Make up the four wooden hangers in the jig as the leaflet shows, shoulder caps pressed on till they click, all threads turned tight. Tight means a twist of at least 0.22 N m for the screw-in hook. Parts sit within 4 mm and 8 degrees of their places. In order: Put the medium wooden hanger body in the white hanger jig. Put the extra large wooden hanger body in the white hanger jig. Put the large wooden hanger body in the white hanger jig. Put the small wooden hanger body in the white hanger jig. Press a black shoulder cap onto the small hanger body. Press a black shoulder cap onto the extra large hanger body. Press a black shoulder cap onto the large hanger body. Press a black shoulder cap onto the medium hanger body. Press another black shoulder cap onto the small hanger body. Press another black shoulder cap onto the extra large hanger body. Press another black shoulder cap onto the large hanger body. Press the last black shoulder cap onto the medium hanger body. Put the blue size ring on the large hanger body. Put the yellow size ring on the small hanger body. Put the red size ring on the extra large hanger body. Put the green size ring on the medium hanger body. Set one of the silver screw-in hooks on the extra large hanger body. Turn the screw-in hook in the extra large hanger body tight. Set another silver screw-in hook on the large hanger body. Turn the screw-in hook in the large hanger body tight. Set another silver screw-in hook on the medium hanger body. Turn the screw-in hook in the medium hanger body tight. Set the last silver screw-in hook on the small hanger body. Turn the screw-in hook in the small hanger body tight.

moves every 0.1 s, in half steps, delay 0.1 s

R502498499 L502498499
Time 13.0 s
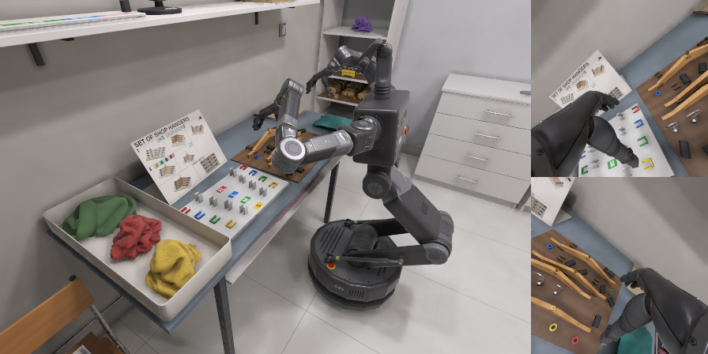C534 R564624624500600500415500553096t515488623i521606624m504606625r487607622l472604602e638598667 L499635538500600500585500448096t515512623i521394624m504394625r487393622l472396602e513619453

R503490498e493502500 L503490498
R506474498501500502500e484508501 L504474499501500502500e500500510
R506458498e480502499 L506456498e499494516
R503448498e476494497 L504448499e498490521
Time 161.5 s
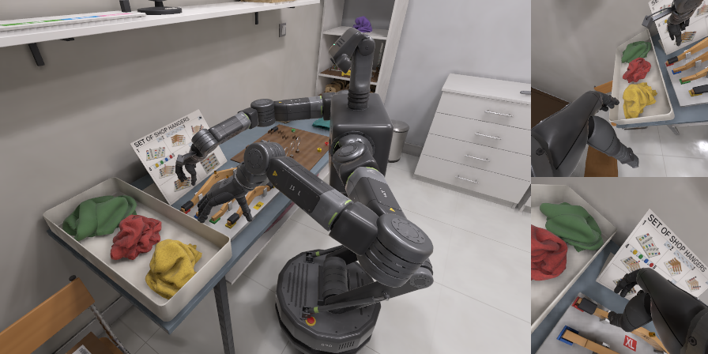C534 R420663484499600500417499556036t515521625i523572626m506572625r490540566l478539559e495612531 L470627394500600501599500483096t515512623i521394624m504394625r487393622l472396602e551595338

B488474501
B495489501
hold
hold
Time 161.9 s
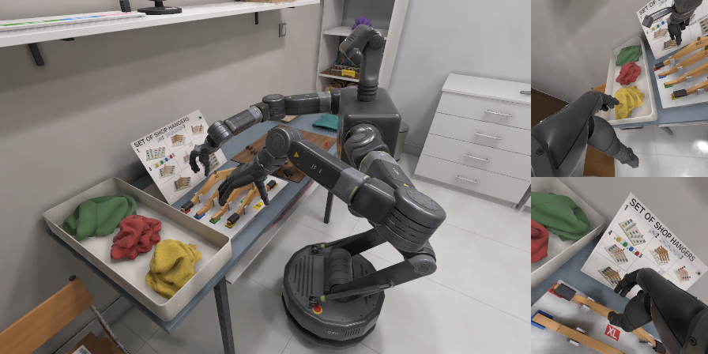C534 R429662496498600500417499555036t515521625i523572626m506572625r490540566l478539559e502612540 L480627406500600500599500483096t515512623i521394624m504394625r487393622l472396602e560594349

hold
hold
hold
hold
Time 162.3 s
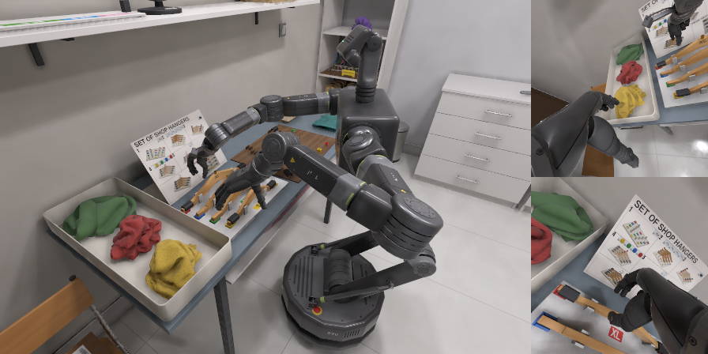C534 R427663494499600500417499555036t515521625i523572626m506572625r490540566l478539559e502612540 L478628404500600501599500483096t515512623i521394624m504394625r487393622l472396602e560594348

hold
hold
R502478503t500496500i500505500m500505500 L501498502
R507464514
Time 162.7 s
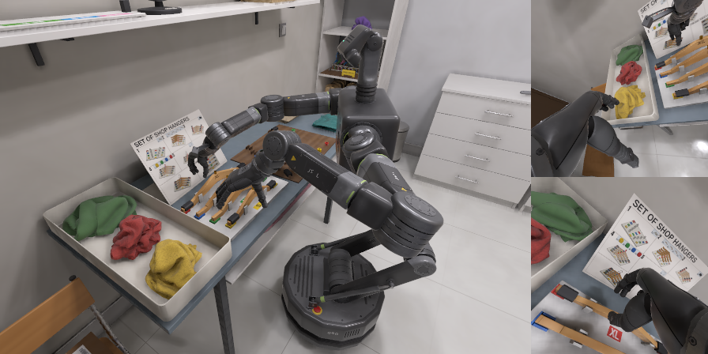C534 R427663494499600500417499555036t515521625i523572626m506572625r490540566l478539559e502612540 L478627404500600500599500483096t515512623i521394624m504394625r487393622l472396602e560594348

R521474544500498500500t500496500
R535496575500496500500m500501500
R543510594500494500500e520508613
R547512599499494498500e527506613
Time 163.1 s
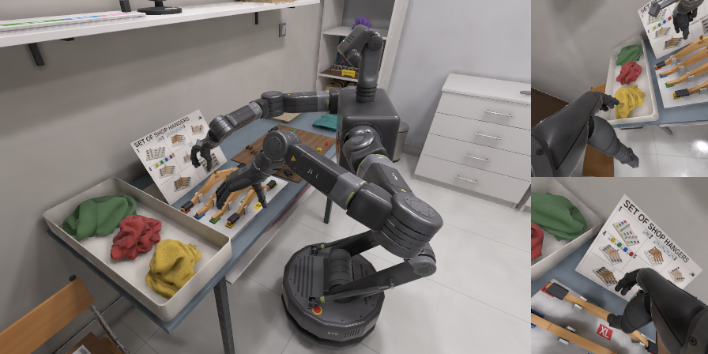C534 R432659504498600501416498554045t515517625i523577626m506577625r490540566l478539559e504611557 L478627404500600500599500483096t515512623i521394624m504394625r487393622l472396602e560594348

R549512600499494498500e535506610
R550512597499494498500e542506602
R548512598500494500500e549504600
R547512599500494500500e556504595
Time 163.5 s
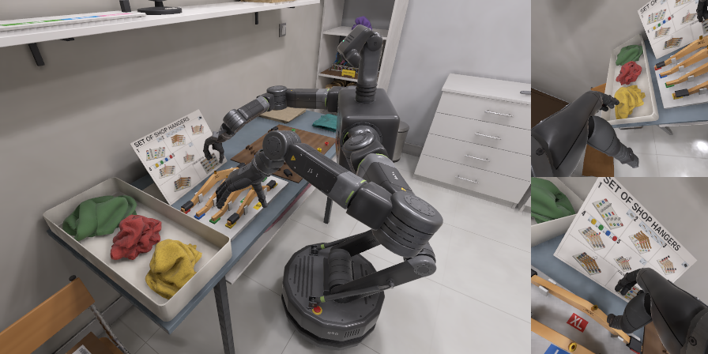C534 R440662522498600500414499550046t515517625i523577626m506577625r490540566l478539559e510612575 L478627404500600500599500483096t515512623i521394624m504394625r487393622l472396602e560594348

R548514601501494497500e561506589
R547512599501492497500e564500582
R547512599e573500581
R548512598500494500500e578500575
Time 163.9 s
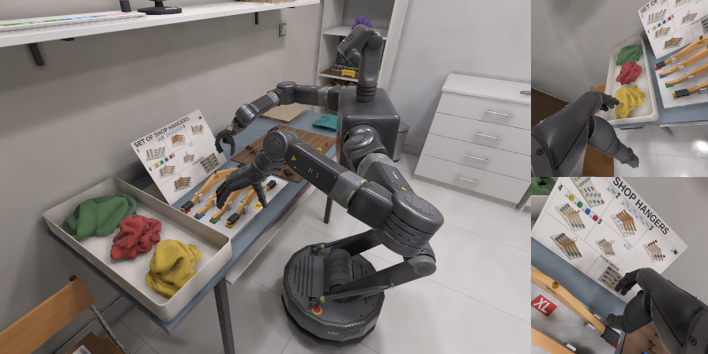C534 R451665545499600500411499545046t515517625i523577626m506577625r490540566l478539559e527613598 L478627404500600500599500483096t515512623i521394624m504394625r487393622l472396602e560594348

R548512598500494500500e581496568
R548514601500494500500
R547512599499494498500
R545512597499494498500
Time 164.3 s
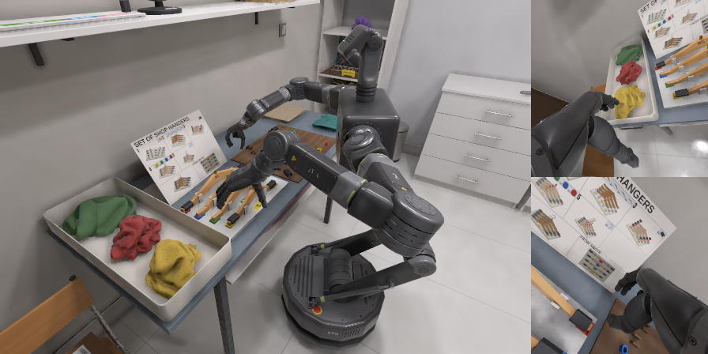C534 R460668563499600500409499542046t515517625i523577626m506577625r490540566l478539559e540612609 L478627404500600500599500483096t515512623i521394624m504394625r487393622l472396602e560594348

R547512599500494500500
R547512599500494500500 L501498502
R547512599500494500500
R547514599500494500500
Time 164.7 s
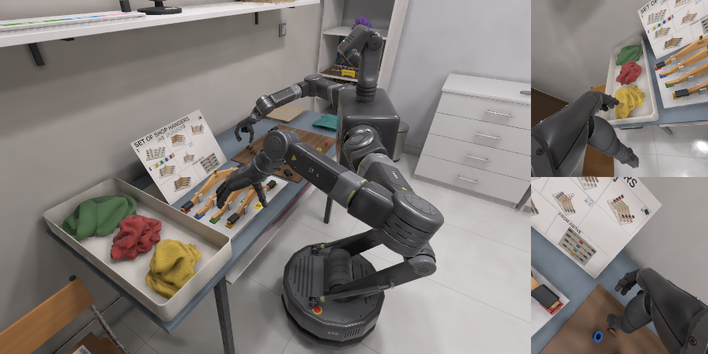C534 R470670584499600500407499538046t515517625i523577626m506577625r490540566l478539559e559611618 L478627405500600500599500483096t515512623i521394624m504394625r487393622l472396602e560594348

R547512599500494500500
R545512597500494500500
R544512596500494500500
R545514597502494499500
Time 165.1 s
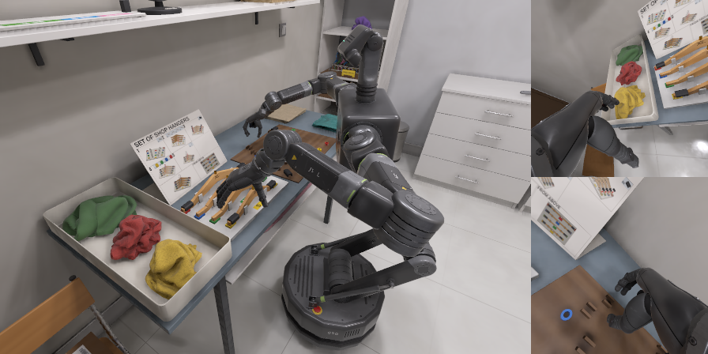C534 R479673604499600500406499534046t515517625i523577626m506577625r490540566l478539559e576609621 L479627405500600500599500483096t515512623i521394624m504394625r487393622l472396602e560594348

R547514599502494499500
R545514597500494500500
R545512597500494500500
R545512597500494500500
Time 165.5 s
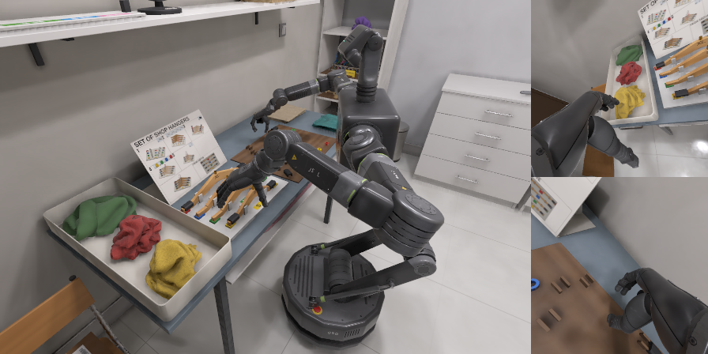C534 R489676625499600500404499529046t515517625i523577626m506577625r490540566l478539559e588606622 L479627405500600500599500483096t515512623i521394624m504394625r487393622l472396602e560594348

R545512597500494500500
R545512597502494499500
R545512597502494499500
R543512594500494500500
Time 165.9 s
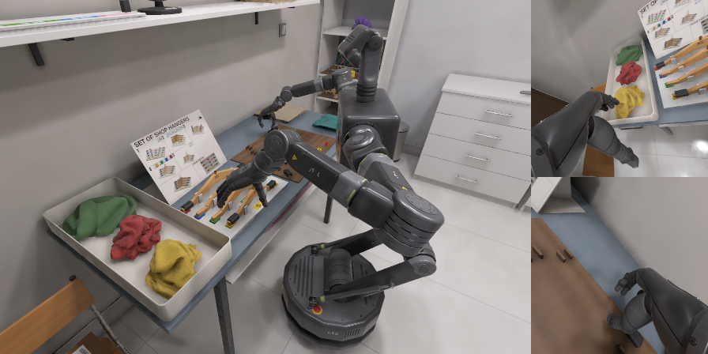C534 R500680648500600500403500525046t515517625i523577626m506577625r490540566l478539559e594605621 L479627405500600500599500483096t515512623i521394624m504394625r487393622l472396602e560594348

R539512585500494500500
R532510570502494499500
R522506550
R518504536500496500500
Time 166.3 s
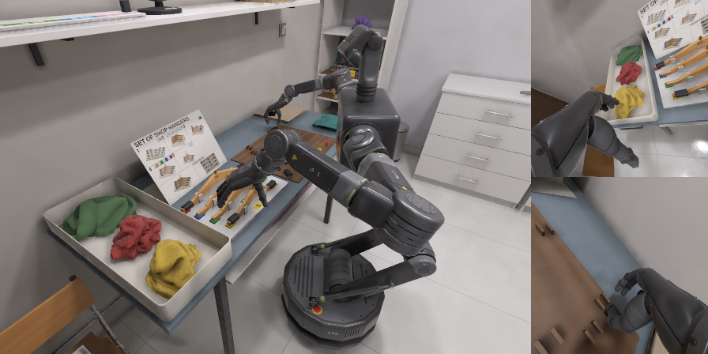C534 R507682663500600500402500521046t515517625i523577626m506577625r490540566l478539559e592606621 L479627405500600500599500483096t515512623i521394624m504394625r487393622l472396602e560594348

R508500519500498500500
hold
hold
hold
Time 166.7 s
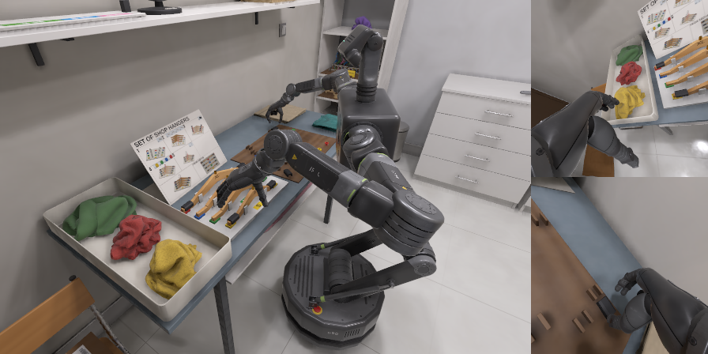C534 R510682668500600500402500520046t515517625i523577626m506577625r490540566l478539559e590607622 L479627405500600500599500483096t515512623i521394624m504394625r487393622l472396602e560594348

hold
hold
R498500497
hold
R498500497
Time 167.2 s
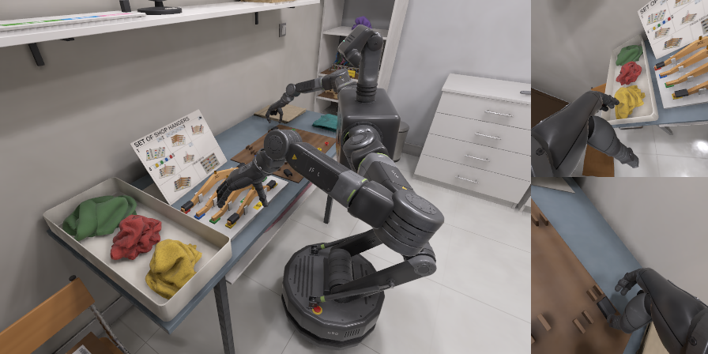C534 R509683668500600500402500520046t515517625i523577626m506577625r490540566l478539559e590607622 L479627405500600500599500483096t515512623i521394624m504394625r487393622l472396602e560594348

hold
hold
R497518499
R498540501500502500500
R500552500
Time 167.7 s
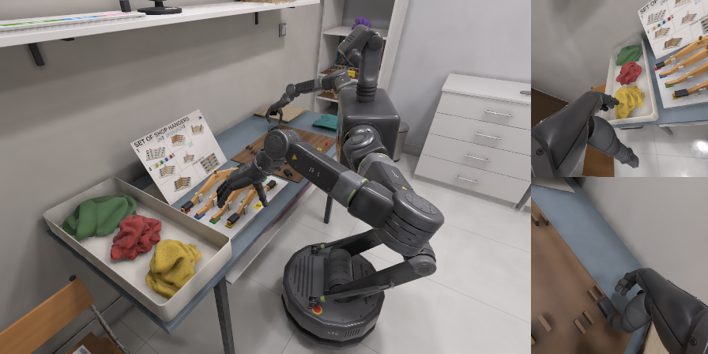C534 R509685668500600500402500520046t515517625i523577626m506577625r490540566l478539559e589608622 L479627405500600500599500483096t515512623i521394624m504394625r487393622l472396602e560594348

R498548501t500504500i500496500m500498500
R499534498t500506500i500494500m500495500
R500518500i500494500
Rt500505500i500494500m500495500
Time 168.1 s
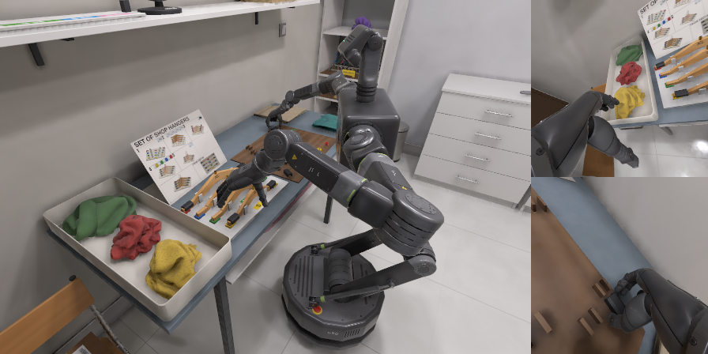C534 R509694668500600500402500521040t515520625i523574626m506575625r490540566l478539559e586610622 L479627405500600500599500483096t515512623i521394624m504394625r487393622l472396602e560594348

Rt500504500i500494500m500495500
Rt500504500i500494500m500495500
Rt500505500i500494500m500495500
Rt500501500m500495500
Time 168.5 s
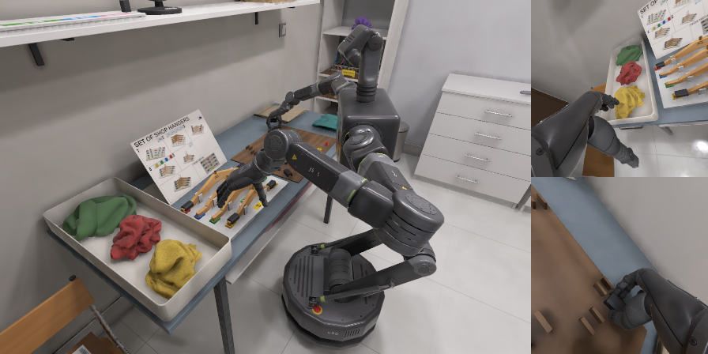C534 R509695668500600500402500521028t515525625i523567626m506568625r490540566l478539559e586611622 L479627405500600500599500483096t515512623i521394624m504394625r487393622l472396602e560594348

Ri500499499m500495500
Rm500495500
Rm500495500
Rt500503499i500499500m501500500
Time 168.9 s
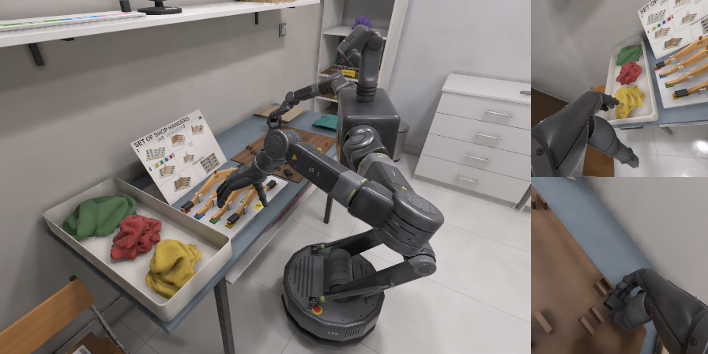C534 R509695668500600500402500521025t515524625i524565625m506563625r490540566l478539559e586611622 L479627405500600500599500483096t515512623i521394624m504394625r487393622l472396602e560594348

Rt501510498i499496500m500498499r500500499l501500499
Rt501517496i499493498m500495497r500500497l501500497
R499490498t501519495i499491497m499492496
R499472498i499491497m499491496r500500497l501500497
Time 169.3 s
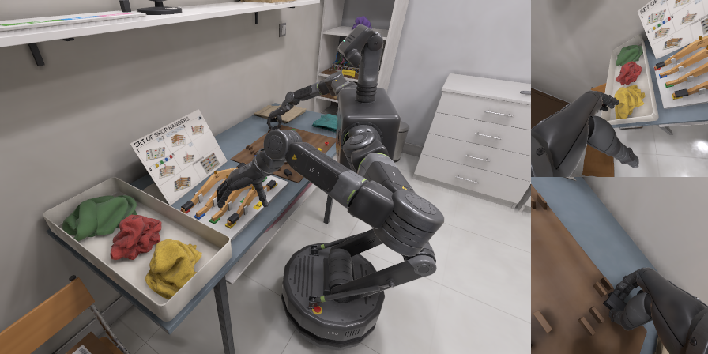C534 R509695668500600500402500521022t515526624i523565626m507563625r490540565l479539558e586611622 L479627405500600500599500483096t515512623i521394624m504394625r487393622l472396602e560594348

R499448498t502518495r500500497l500500498
R499428498r500500497l500500498
R499412498r500500497l500500498
R499404498
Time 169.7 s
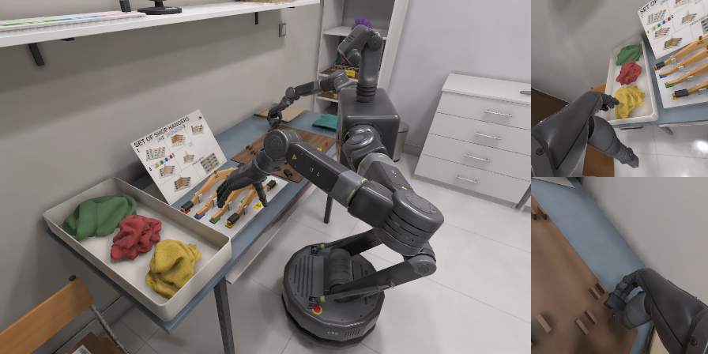C534 R509685668500600500402500521021t514527624i524564625m506562625r490540561l479539555e590607622 L479627405500600500599500483096t515512623i521394624m504394625r487393622l472396602e560594348

R499406498r500501497l500501498
R499416498
R497430499
R497450499r499501499l500501499
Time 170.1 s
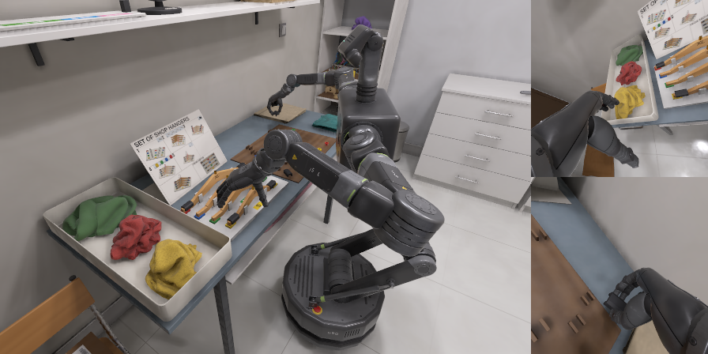C534 R509666668500600500402500521021t514527624i524564625m506562625r491541558l479540553e595604621 L479627405500600500599500483096t515512623i521394624m504394625r487393622l472396602e560594348

R499468498
R499486498
Rr500501499l500501499
hold
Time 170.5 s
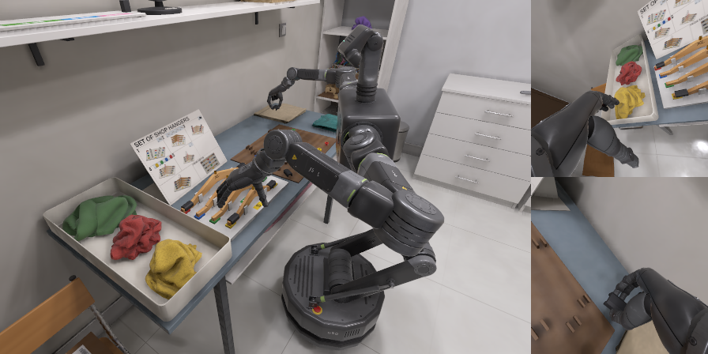C534 R509659668500600500402500521021t514527624i524564625m506562625r490541557l478541552e596603621 L479627405500600500599500483096t515512623i521394624m504394625r487393622l472396602e560594348

hold
B499504500
B495515500
B491529499
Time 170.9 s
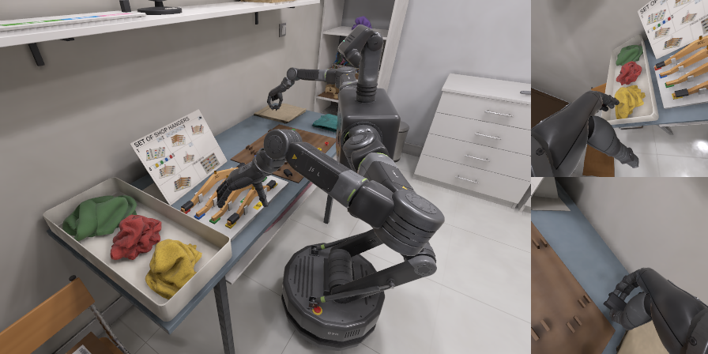C534 R509660668500600500402500521021t514527624i524564625m506562625r490542556l478542551e596603620 L479627404500600500599500483096t515512623i521394624m504394625r487393622l472396602e560594348

B487542499
B485550499
B484551500
B486547499
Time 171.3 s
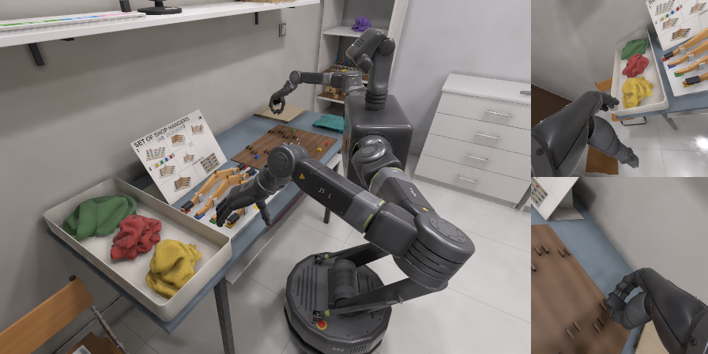C534 R512658647500600500402500521021t514527624i524564625m506562625r490542556l478542551e599603603 L481627383500600501599500483096t515512623i521394624m504394625r487393622l472396602e563594331

B489536499
B493522500
hold
hold
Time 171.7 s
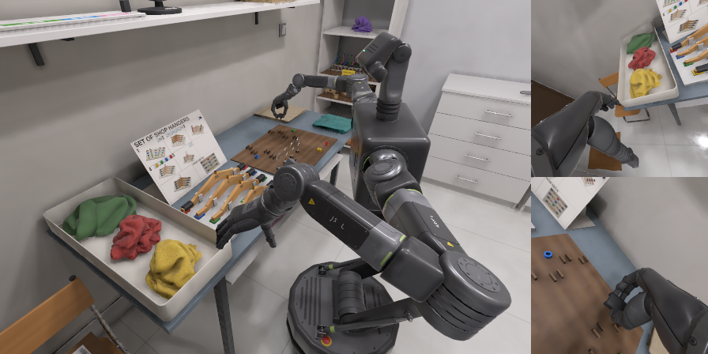C534 R515658632500600500402500521021t514527624i524564625m506562625r490542556l478542551e601603586 L483627369500600501599500483096t515512623i521394624m504394625r487393622l472396602e564595314

hold
hold
hold
hold
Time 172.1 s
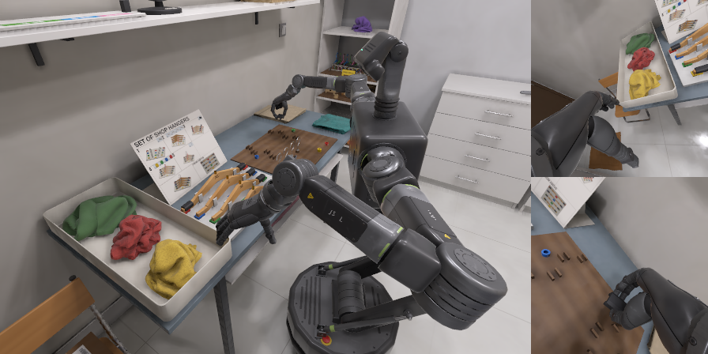C534 R514660634500600500402500521021t514527624i524564625m506562625r490542556l478542551e601603586 L483627371500600500599500483096t515512623i521394624m504394625r487393622l472396602e564594314

hold
hold
R488500479
R477500455500502500500
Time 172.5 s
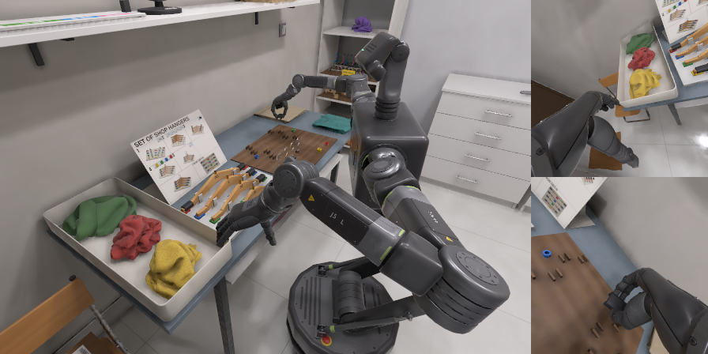C534 R514659633500600500402500521021t514527624i524564625m506562625r490542556l478542551e601603586 L483627370500600500599500483096t515512623i521394624m504394625r487393622l472396602e564594314

R464500430500504500500
R454502413500504500500
R449502402500504500500
R447502398500506500500
